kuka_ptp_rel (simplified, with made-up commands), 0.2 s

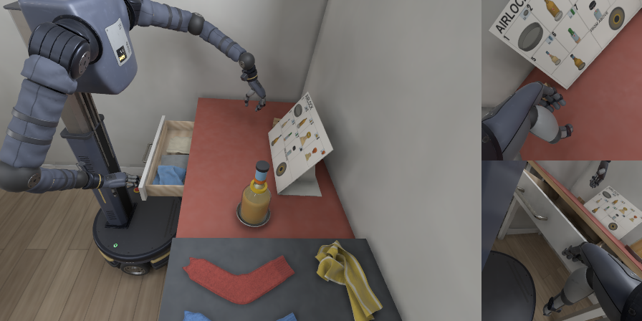R joints -26 37 -75 82 -103 -47 124, 49 -118 663, 24 15 -96, 81 52 28, 96, tips 15 -13 123, 21 105 124, 4 106 126, -12 106 122, -27 103 103. L joints 68 44 -88 80 65 -54 30, 599 250 913, -25 5 -97, -95 20 25, 39, tips 15 -20 124, 21 -74 126, 4 -74 125, -13 -74 122, -27 -76 109. Torso joints 808. Base. Camera 492 -847 1572, 5 73 -69, 100 1 8

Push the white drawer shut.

R: PTP_REL {A1 0.84, A2 -0.08, A3 0.09, A4 -0.21, A5 -0.44, A6 0.03, A7 0.49}
R: SET_little({little_x -0.3, little_y 1.1, little_z -0.3})
L: PTP_REL {A1 0.01, A2 0.08, A3 0.00, A4 0.15, A5 -0.06, A6 -0.01, A7 0.09}
L: GRIP(39.0)
